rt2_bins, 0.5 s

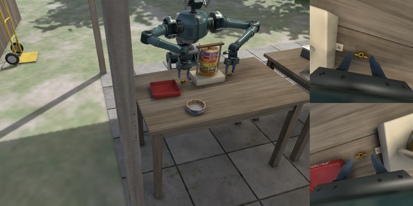R 421 -219 61, -5 4 -100, 7 100 4, 57. L 429 181 34, 0 0 -100, -4 100 0, 50. Base. Camera 1970 -870 1014, -78 21 -59, 27 96 -2

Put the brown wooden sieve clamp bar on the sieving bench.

0 126 131 159 158 167 76 0 128 129 211 127 128 197 139 128 128 128
